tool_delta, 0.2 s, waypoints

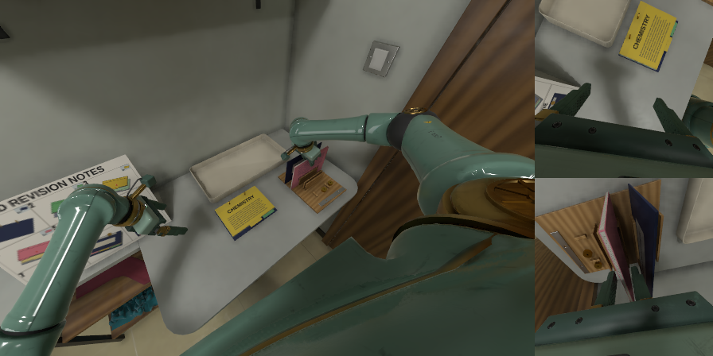R 179 540 548, 32 91 25, -61 0 79, 26. L -292 495 255, 27 90 34, 75 2 -66, 110. Base. Head -31 50. Camera 681, 0 77 64, 100 0 0

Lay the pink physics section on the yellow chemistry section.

R498501495500500500474 L500500500 E499499
